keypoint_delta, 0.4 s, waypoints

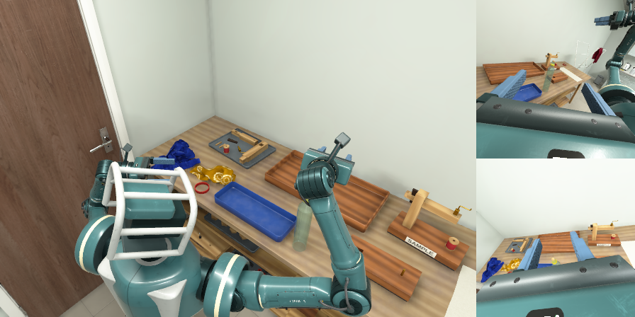R 250 493 659, 46 29 84, 87 4 -49, 56. L -241 683 825, 100 7 6, 7 -6 -100, 110. Base. Camera 1944, -1 61 80, 100 1 0

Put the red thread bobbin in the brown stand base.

R499500501501500501501499501 L500500501499500500499501500 B591544590
